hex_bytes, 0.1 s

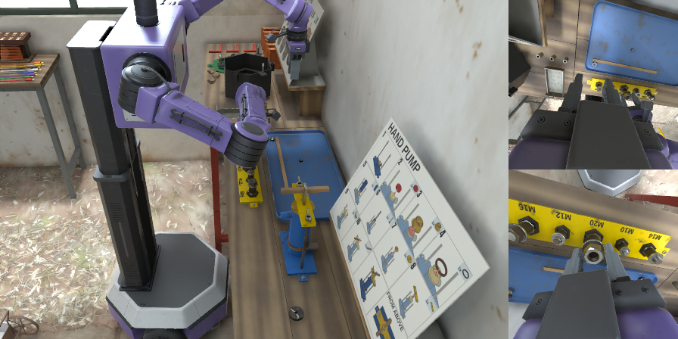R 2 855 1180, 0 100 0, -47 0 88, 40. L 149 660 1384, 0 100 0, 9 0 -100, 36. Base. Camera 931, 1 62 79, 100 -2 0

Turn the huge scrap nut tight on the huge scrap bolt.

8098028017F47FE53C92C8008008008008008009CA800800800
